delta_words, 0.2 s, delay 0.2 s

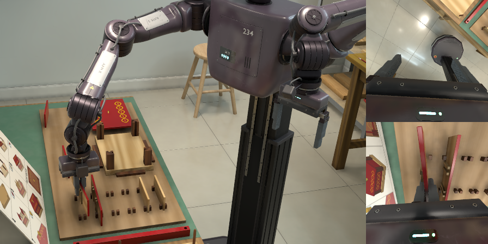R -249 1023 1386, 0 100 0, 92 0 40, 5. L 323 679 1202, 0 100 0, -74 0 68, 110. Base. Camera 1103, 3 48 87, 100 -6 0

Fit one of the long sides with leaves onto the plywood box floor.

R right 8 up 59 away 60 ccw 41 close 5 L away 1 tipaway 0 B500500500
